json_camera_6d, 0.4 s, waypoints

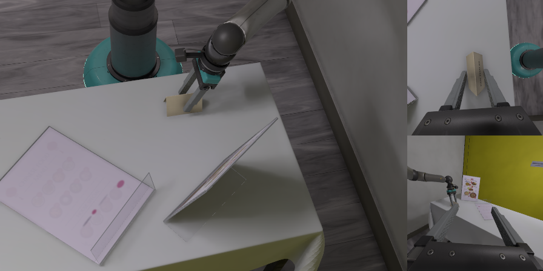R -468 -432 1278, 66 70 -25, -72 52 -46, 80. L -44 -90 1403, -43 52 74, -24 -85 47, 40. Camera 1196, 10 -50 -86
{"right": {"position": [-0.468, -0.432, 1.278], "rotation": [0.191, -0.487, -0.852, -0.724, 0.516, -0.457], "gripper": 0.080}, "left": {"position": [-0.044, -0.090, 1.403], "rotation": [-0.871, -0.023, -0.490, -0.240, -0.851, 0.467], "gripper": 0.040}}

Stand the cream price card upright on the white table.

{"right": {"position": [-0.468, -0.432, 1.278], "rotation": [0.191, -0.487, -0.852, -0.724, 0.516, -0.458], "gripper": 0.080}, "left": {"position": [-0.043, -0.100, 1.392], "rotation": [-0.871, -0.023, -0.490, -0.241, -0.851, 0.468], "gripper": 0.080}}
